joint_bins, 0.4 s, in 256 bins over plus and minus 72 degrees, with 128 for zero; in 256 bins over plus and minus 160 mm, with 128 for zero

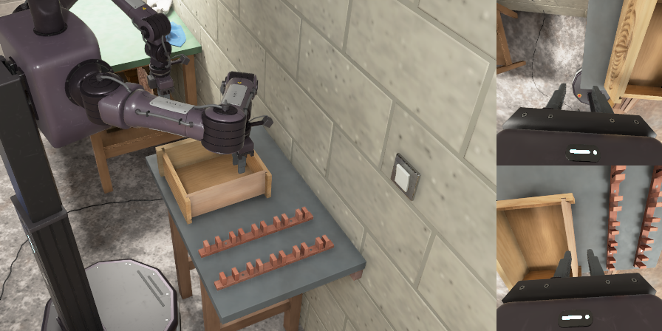R joints 92 62 -106 112 -76 -4 -28, 417 -279 192, -1 1 -100, -22 -97 -1, 30. L joints 102 34 -118 116 -67 0 -23, 398 121 196, 0 0 -100, -22 -98 0, 50. Torso joints 847. Base. Camera -290 -1264 1286, 45 59 -67, 80 -60 0

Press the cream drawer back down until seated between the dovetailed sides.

118 108 127 102 138 128 122 70 128 128 128 128 128 128 128 116 128 128 128 128
